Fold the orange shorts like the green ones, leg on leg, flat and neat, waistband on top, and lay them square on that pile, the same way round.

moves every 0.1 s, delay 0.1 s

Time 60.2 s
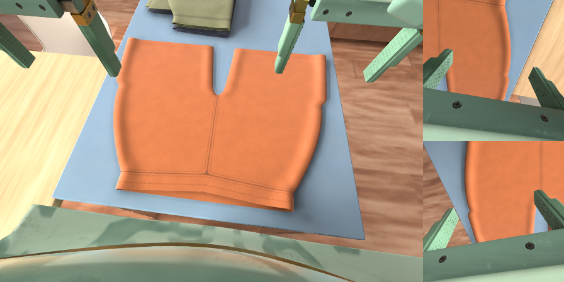C564 R540553301500600499401500513110e609504279 L455551302500600499401500514110e388519297 E507565

hold
E499490
E497466
E494436
E492417
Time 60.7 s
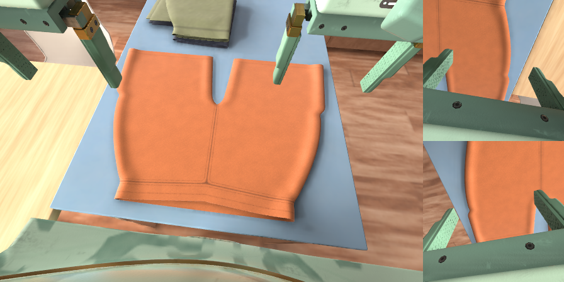C558 R539554300500600499401500512110e608506279 L455552300500600499401500513110e387521294 E507559

E492419
E494442
hold
hold
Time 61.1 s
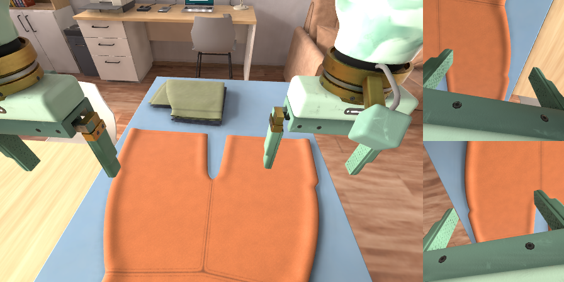C543 R537559297500600499400500509110e607510278 L453557295500600499400500510110e385525287 E505543

hold
hold
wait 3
E488503
E464508
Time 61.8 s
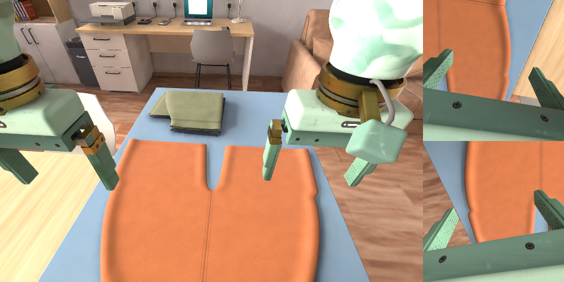C541 R537560297500600499400500509110e607511278 L452557294500600499400500509110e385526286 E505542

E432514
E399520
E371526
E351530
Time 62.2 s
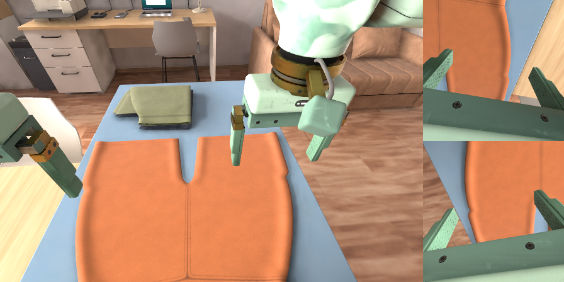C545 R517558305500600499402500480110e589510307 L437556278500600499402500481110e374525251 E488545

E341532
E341532
E351530
E370526
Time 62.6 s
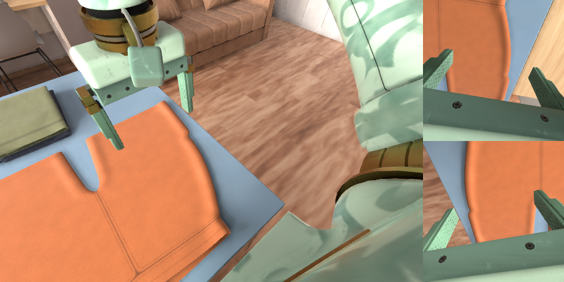C552 R469556301500600499434500425110e525507346 L421554231500600499434500425110e388522172 E451553

E398520
E433513
hold
hold
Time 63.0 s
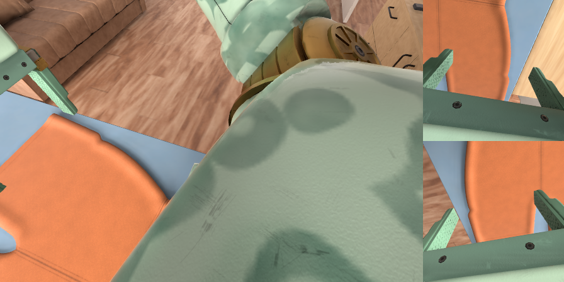C557 R444555283501600499471500404110e477506348 L429552200501600499470500405110e423521132 E427558

hold
hold
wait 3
E497490
E489465
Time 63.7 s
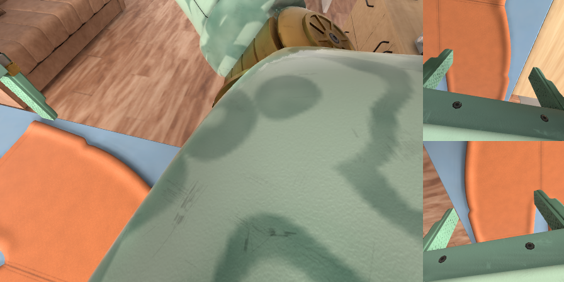C557 R442555282501600499474500404110e473506347 L430552198501600499473500404110e426521130 E425558

E479431
E470402
E466387
E467393
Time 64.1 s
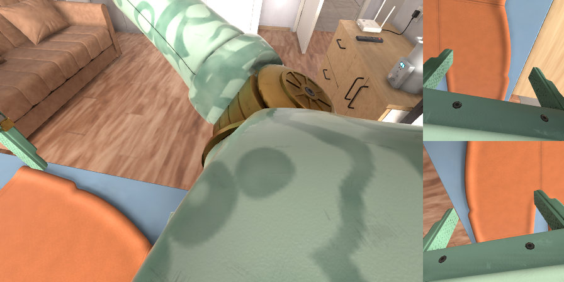C541 R439560272501600500482500402110e463511340 L434557188501600500482500402110e436526120 E420542

E475418
hold
hold
hold
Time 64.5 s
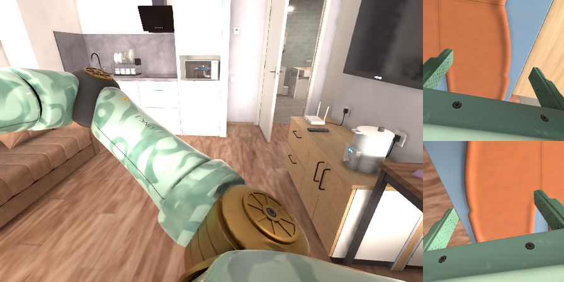C522 R435567263501600500493500400110e452518333 L439564178501600500493500400110e448533111 E414523

hold
hold
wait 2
E505502
E522509
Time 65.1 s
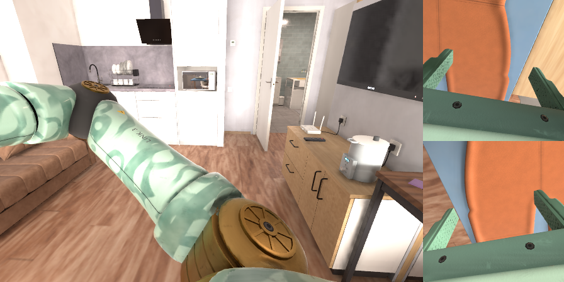C521 R434567263501600500493500400110e452518333 L439565178501600500493500400110e448533111 E414522

E550519
E582532
E613543
E638553
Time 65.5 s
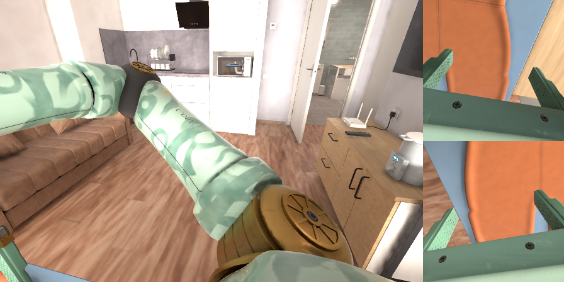C528 R447564280501600499466500406110e482516343 L427562198501600499465500406110e418531131 E430528

E655560
E663563
E662562
E652558
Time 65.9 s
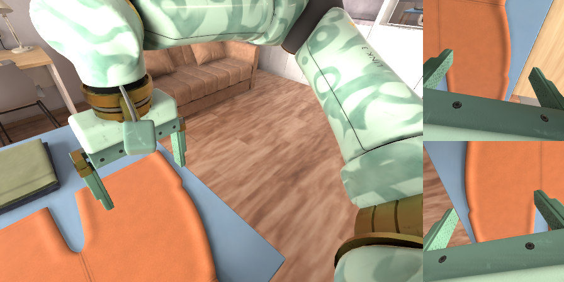C542 R490559305500600499415500447110e557511332 L424557252500600499415500448110e375525205 E468543

E633551
E605541
E572528
hold
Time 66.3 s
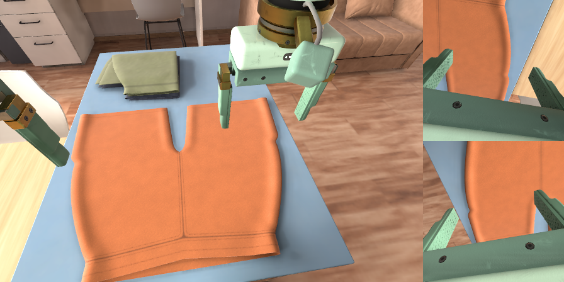C552 R525556305500600499400500491110e597507299 L442554287500600499400500491110e377522267 E495553

hold
hold
hold
hold
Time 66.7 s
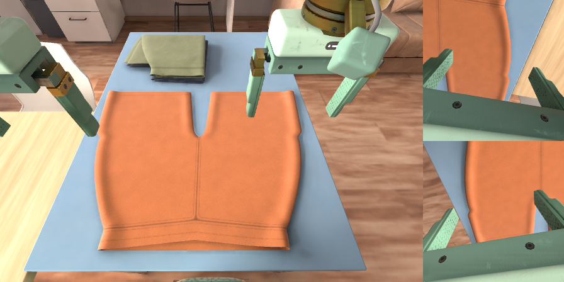C554 R531555303500600499400500500110e602507290 L447553293500600499400500501110e381522279 E500555

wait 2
B498498500
B490493500
R501499499 L501499499 B479485500
B468478500
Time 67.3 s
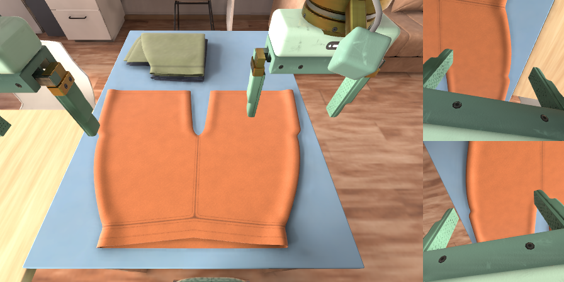C555 R532556302500600499400500500110e603507289 L448553293500600499400500501110e381521278 E500555

L502498496 B462473500
B460472500
B463474500
B471479500
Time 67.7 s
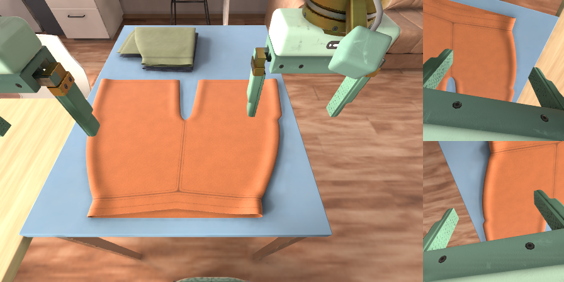C554 R531555303500600499400500500110e602507290 L447553293500600499400500501110e381522279 E500555

R499500500 B481486500
B492493500
B499491500
B501480500
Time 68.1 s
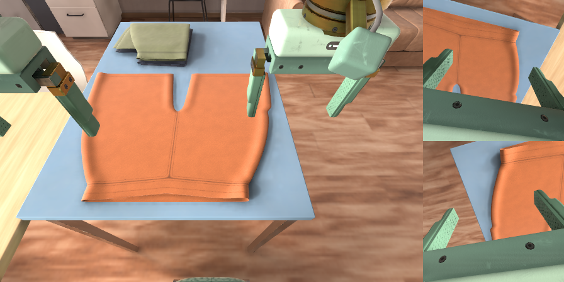C554 R532555303500600499400500500110e603507290 L448553293500600499400500501110e382522279 E500555

B501466500
B500455500
B500448500
B500443500
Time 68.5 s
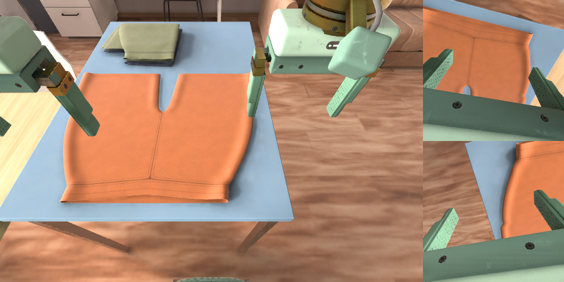C554 R531555303500600499400500500110e599507290 L447553293500600499400500501110e378522279 E500555

B500442500
B500444500
B500450500
B500459500
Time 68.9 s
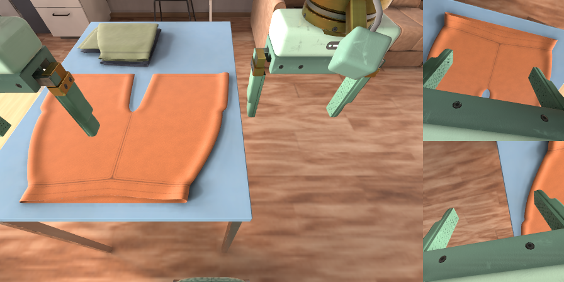C554 R531555303499600499400499500110e602507290 L447553293499600499400499501110e380522279 E500555

B500471500
B500484500
B500494501
B500496506
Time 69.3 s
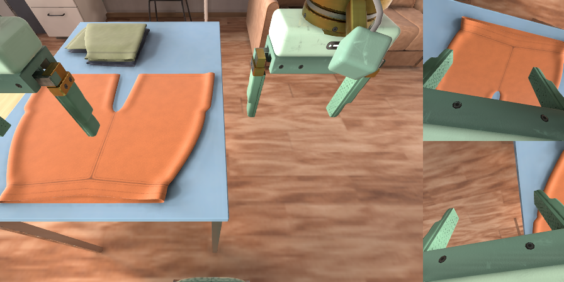C554 R531555303499600499400499500110e602507290 L447553293499600499400499501110e380522279 E500555

B500493513
B500487520
B500483527
B501479534
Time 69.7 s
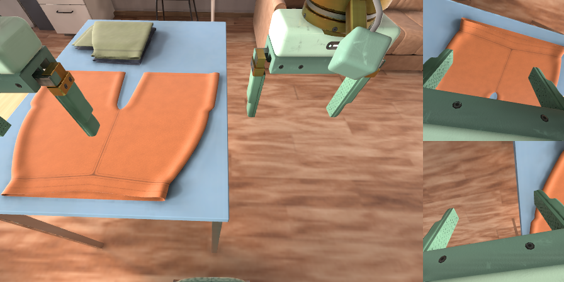C554 R531555303500600499400500500110e602507290 L447553293500600499400500501110e381522279 E500555

B501475541
B501471547
B502468553
B502464558
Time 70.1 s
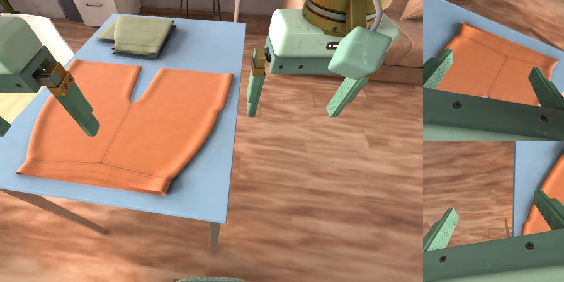C554 R531555303500600499400500500110e602507290 L447553293500600499400500501110e381522279 E500555

B502461564
B502458569
B503456573
B504453576
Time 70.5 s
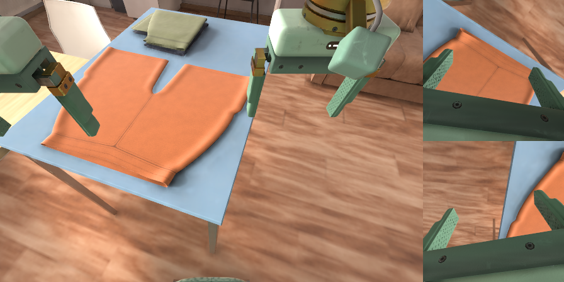C554 R532555303500600499400500500110e602507287 L447553293500600499400500501110e381522282 E500555

B504451580
B504449583
B504448585
B504447587
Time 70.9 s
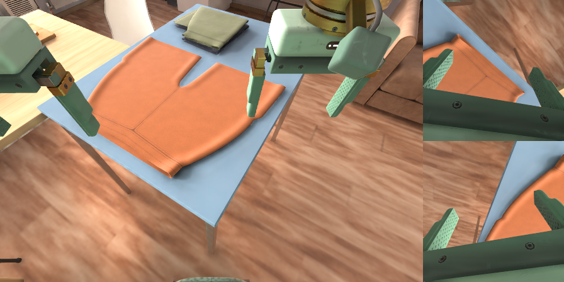C554 R531555303500600499400500500110e602507287 L447553293500600499400500501110e380522283 E500555

B504447588
B504446588
B504446588
B504447588
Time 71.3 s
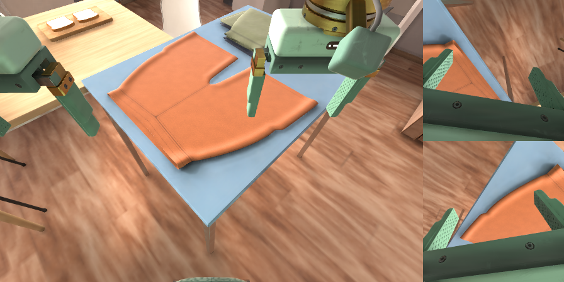C554 R531555303500600499400500500110e602507290 L447553293500600499400500501110e381522279 E500555

B505447587
B504448585
B504450582
B503452579
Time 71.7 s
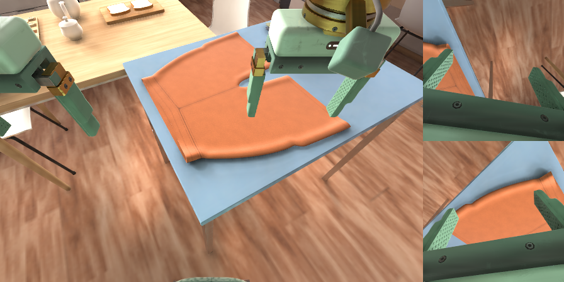C554 R531555303500600499400500500110e602507290 L447553293500600499400500501110e381522279 E500555

B503454576
B503456572
B503458567
B502461562
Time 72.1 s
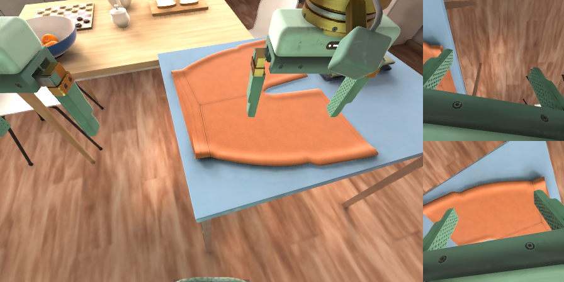C554 R531555303500600499400500500110e602507287 L447553293500600499400500501110e380522282 E500555

B502465557
B502469552
B501472546
B501476540
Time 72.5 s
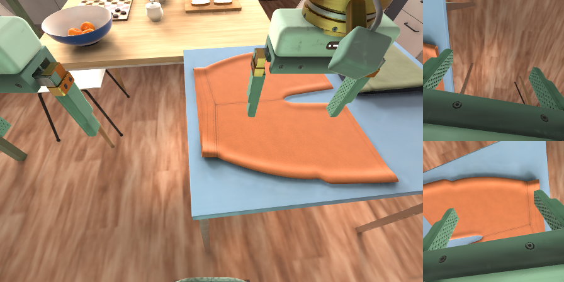C555 R531555303500600499400500500110e602507290 L447553293500600499400500501110e381522279 E500555

B500480533
B500484526
B500488519
B501493512
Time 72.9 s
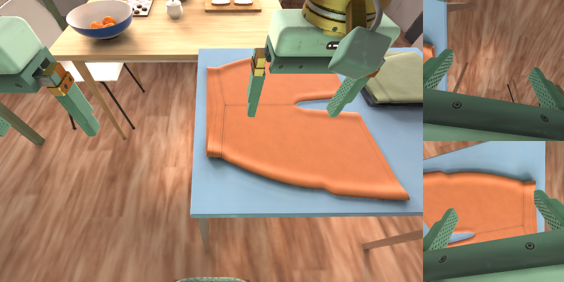C554 R531555303500600499400500500110e602507289 L447553293500600499400500501110e381522280 E500555

B500496505
B499493501
B497484499
B494472499
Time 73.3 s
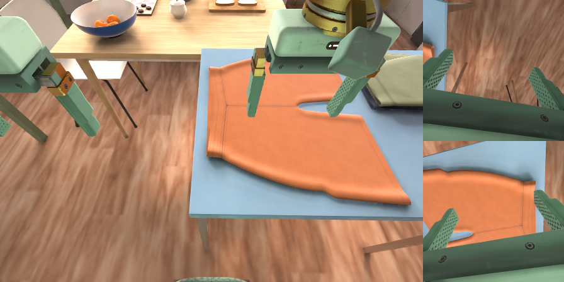C555 R532555303500600499400500500110e602507290 L448553293500600499400500501110e381522279 E500555

B492461500
B491453500
B490449500
B490448500
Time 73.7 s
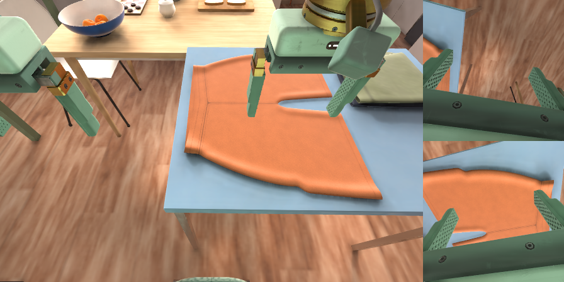C554 R532555303500600499400500500110e600507290 L447553293500600499400500501110e378522280 E500555

B490451500
B491456500
B493464500
B496475500
